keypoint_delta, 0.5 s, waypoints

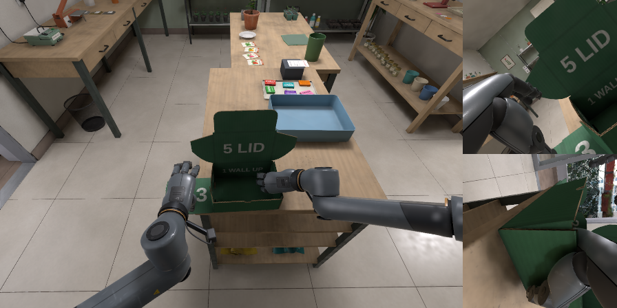R 140 633 422, -1 76 65, -99 7 -9, 24, tips 17 27 123, 25 67 124, 6 67 125, -14 67 121. L -113 528 336, -1 84 55, -1 55 -84, 96, tips 17 13 122, 29 -105 124, 6 -107 125, -18 -107 121. Base. Head 0 49. Camera 1438, 0 75 66, 100 0 0

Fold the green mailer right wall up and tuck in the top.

R503511499493495504502495505t500503499i500500501m500500500r500500500 L441541427483501484461511489t500500501i500498500m500500500r500500500 B500500500
